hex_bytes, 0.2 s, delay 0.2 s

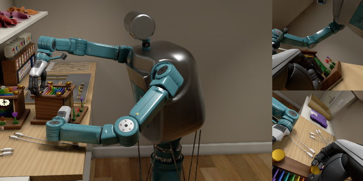R -425 485 1543, 0 100 0, -38 0 -93, 18, tips 15 30 124, 24 62 124, 7 64 125. L -296 610 1516, 0 64 77, 0 77 -64, 0, tips 21 -44 81, 17 -51 125, 6 -44 75. Base. Camera 638, 0 30 96, 100 -1 0

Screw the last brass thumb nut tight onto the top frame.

8068047FF807806D30FD97F77E78158008008008077F17FA800800800800800800FFF800800800800800800800800800800800800
